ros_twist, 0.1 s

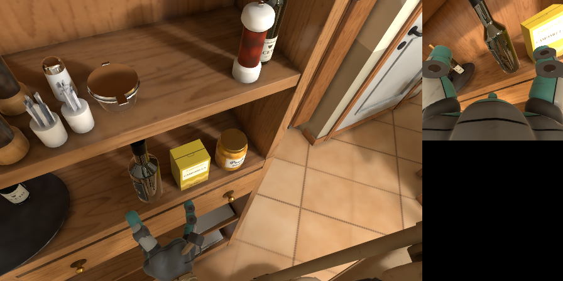R 449 437 120, 100 0 -6, -5 -50 -86, 133, tips 0 -78 119, 67 39 119, -67 39 120. Camera 242 461 714, 48 -31 -82, -46 -89 7

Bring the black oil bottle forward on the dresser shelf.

finished: true
